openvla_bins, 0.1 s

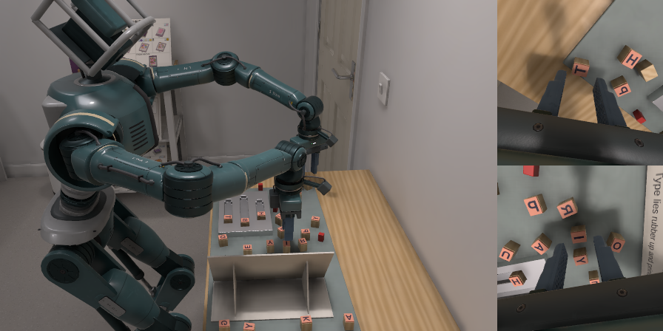R 97 161 1109, 2 88 48, 5 48 -88, 35. L 183 18 1382, 3 88 48, -87 26 -42, 36. Base. Camera 751, -3 -88 -48

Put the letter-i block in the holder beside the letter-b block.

128 129 129 128 130 130 81 128 128 128 128 128 128 83 128 128 128
